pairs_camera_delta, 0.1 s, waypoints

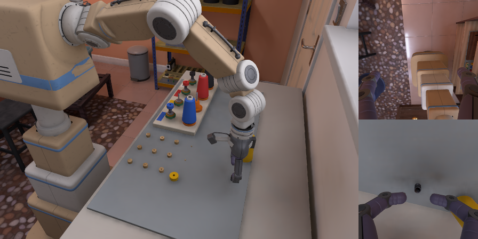R 162 153 748, 0 80 60, 10 -60 79, 34, tips 0 -26 130, 0 25 130. L -480 -425 1271, 0 80 60, 94 21 -27, 126, tips 0 75 146, 0 -74 147. Base. Camera 1480, 0 -80 -60

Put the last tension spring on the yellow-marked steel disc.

R: position x=+1 y=+8 z=+5 rotation rx=-0.1 ry=+0.8 rz=+0.3 grip=+1 thumb thumb_x=+0 thumb_y=+0 thumb_z=+0 index index_x=+0 index_y=+0 index_z=+1 | L: position x=+0 y=+0 z=+1 rotation rx=+0.0 ry=+0.0 rz=-0.1 | base forward=+0 left=+0 turn_left=+0.0
